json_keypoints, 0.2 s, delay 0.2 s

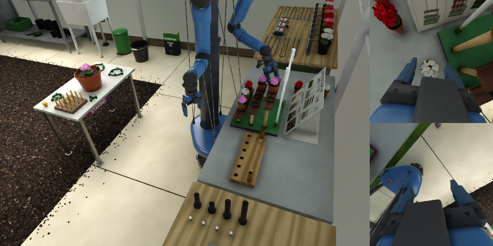R 266 -451 165, 0 0 -100, 0 -100 0, 94. L 328 212 103, 48 -1 -88, 0 -100 1, 72. Base. Camera 1221 -1117 1097, -63 40 -66, 59 80 -8
{"right": {"points": [265.6, -450.7, 285.3, 265.6, -393.7, 165.3, 265.6, -507.7, 165.3]}, "left": {"points": [270.6, 213.2, 208.2, 328.3, 166.6, 103.4, 328.5, 258.4, 102.8]}, "base": [0.0, 0.0, 0.000]}

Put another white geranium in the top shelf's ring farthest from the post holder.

{"right": {"points": [265.8, -450.8, 285.2, 265.8, -393.8, 165.2, 265.8, -507.8, 165.2]}, "left": {"points": [271.6, 214.0, 156.2, 329.3, 170.3, 51.4, 329.5, 256.1, 50.8]}, "base": [0.0, -0.2, 0.000]}
